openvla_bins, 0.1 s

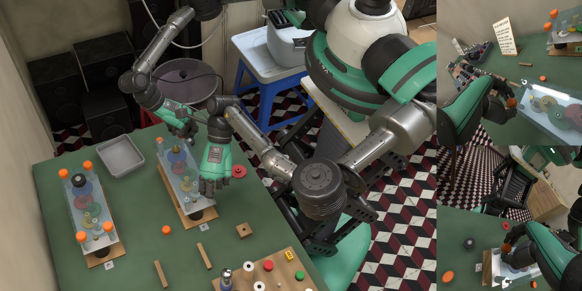R -106 -37 1248, 0 63 77, 99 8 -7, 20, tips 16 29 125, 24 63 125, 7 64 125, -10 43 56, -22 42 51. L -22 106 1132, 0 63 77, 19 -76 62, 19, tips 14 -29 124, 24 -64 125, 6 -63 125, -10 -43 56, -22 -42 51. Base. Camera 1085, 0 -63 -77

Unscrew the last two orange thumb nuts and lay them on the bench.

128 128 128 129 150 153 63 128 126 127 128 130 128 128 128 128 128 128 128 128 128 128 129 128 128 129 151 156 66 127 130 128 128 127 128 128 126 128 128 128 128 128 128 128 128 128 128
